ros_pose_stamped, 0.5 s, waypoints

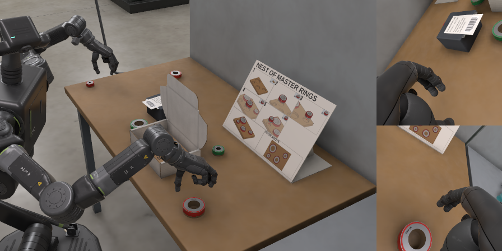R 659 -269 103, 1 0 -100, 97 26 2, 87, tips 15 -4 124, 24 98 126, 7 98 125, -10 40 66, -22 39 60. L 281 420 157, 0 0 -100, -100 0 0, 43, tips 15 -17 124, 24 -76 126, 6 -76 126, -10 -41 66, -21 -39 59. Base. Camera 644 -1315 981, 0 84 -54, 100 0 0
right_pose: {position: {x: 0.6587, y: -0.2693, z: 0.1026}, orientation: {x: 0.609, y: 0.793, z: 0.006, w: 0.004}}
right_gripper: {position: 0.0871}
right_thumb: {thumb_x: 0.0151, thumb_y: -0.0043, thumb_z: 0.1243}
right_index: {index_x: 0.0238, index_y: 0.0980, index_z: 0.1256}
right_middle: {middle_x: 0.0068, middle_y: 0.0976, middle_z: 0.1253}
right_ring: {ring_x: -0.0098, ring_y: 0.0403, ring_z: 0.0661}
right_little: {little_x: -0.0215, little_y: 0.0392, little_z: 0.0599}
left_pose: {position: {x: 0.2808, y: 0.4198, z: 0.1569}, orientation: {x: 0.708, y: -0.707, z: 0.000, w: 0.003}}
left_gripper: {position: 0.0435}
left_thumb: {thumb_x: 0.0149, thumb_y: -0.0174, thumb_z: 0.1245}
left_index: {index_x: 0.0235, index_y: -0.0760, index_z: 0.1259}
left_middle: {middle_x: 0.0063, middle_y: -0.0758, middle_z: 0.1255}
left_ring: {ring_x: -0.0101, ring_y: -0.0407, ring_z: 0.0658}
left_little: {little_x: -0.0212, little_y: -0.0393, little_z: 0.0593}
base: {forward: 0.0000, left: 0.0000, turn_left: 0.000}

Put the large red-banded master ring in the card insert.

right_pose: {position: {x: 0.6595, y: -0.2725, z: 0.0257}, orientation: {x: 0.609, y: 0.793, z: 0.005, w: 0.004}}
right_gripper: {position: 0.0867}
right_thumb: {thumb_x: 0.0153, thumb_y: -0.0039, thumb_z: 0.1243}
right_middle: {middle_x: 0.0068, middle_y: 0.0974, middle_z: 0.1253}
right_ring: {ring_x: -0.0098, ring_y: 0.0404, ring_z: 0.0662}
right_little: {little_x: -0.0212, little_y: 0.0391, little_z: 0.0593}
left_middle: {middle_x: 0.0062, middle_y: -0.0759, middle_z: 0.1255}
left_ring: {ring_x: -0.0101, ring_y: -0.0407, ring_z: 0.0659}
left_little: {little_x: -0.0213, little_y: -0.0393, little_z: 0.0591}
base: {forward: 0.0000, left: 0.0003, turn_left: 0.000}
